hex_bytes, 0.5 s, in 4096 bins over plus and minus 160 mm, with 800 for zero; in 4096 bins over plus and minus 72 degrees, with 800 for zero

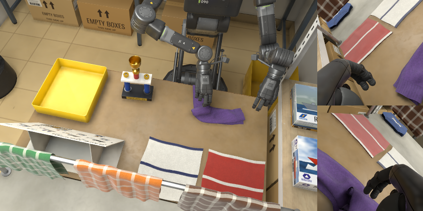R 229 1103 738, 0 99 -13, 5 -13 -99, 31, tips 15 24 125, 24 70 125, 6 70 125, -10 41 66, -21 39 60. L 453 1046 690, 0 100 0, 41 0 91, 44, tips 15 -17 125, 24 -76 125, 6 -76 125, -10 -40 66, -21 -39 59. Base. Camera 1173, 1 84 54, 100 -1 0

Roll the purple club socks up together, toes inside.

81A47977C75B7F587FADB8008008008008008008008008008008008008008008008057FF7FE80080080088F800800800800800800800800800800800800800800800800800800
